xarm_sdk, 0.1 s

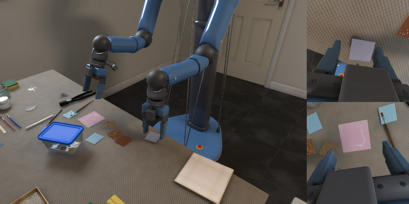R 667 -120 125, 42 0 -91, 0 -100 0, 94. L 612 217 40, 17 5 -98, 25 -97 0, 66. Camera 1070 669 602, -60 -59 -54, -68 73 -3
right.set_servo_cartesian([667.1, -119.6, 125.1, 179.8, -24.7, 0.0])
right.set_gripper_position(850)
left.set_servo_cartesian([612.4, 217.1, 40.0, -179.8, -10.1, 14.7])
left.set_gripper_position(594)

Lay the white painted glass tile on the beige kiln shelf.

right.set_servo_cartesian([667.2, -119.1, 124.9, 179.8, -24.7, 0.1])
left.set_servo_cartesian([610.7, 204.4, 28.7, -180.0, -10.0, 14.7])
